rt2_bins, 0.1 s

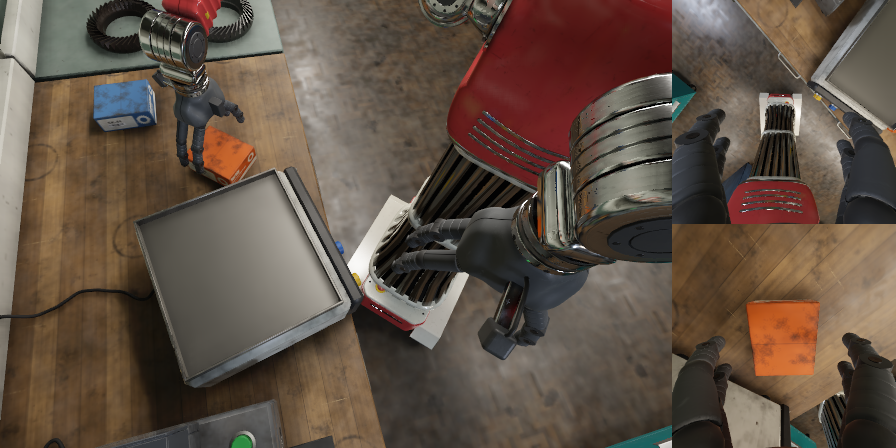R 352 -553 93, 0 0 -100, -100 -7 0, 126, tips 18 -74 147, 18 74 147, -18 74 147, -18 -74 147. L 470 -32 348, 0 0 -100, 0 -100 0, 126, tips 18 74 147, 18 -74 147, -18 -74 147, -18 74 147. Camera 641 -128 729, -38 -15 -91, -52 85 7

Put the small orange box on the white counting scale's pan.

0 128 128 119 128 128 128 0 128 130 128 128 126 128 128 126 128 128 130 128 128 128 128 128 128 128 0 128 128 128 128 128 128 128 128 128 128 128 128
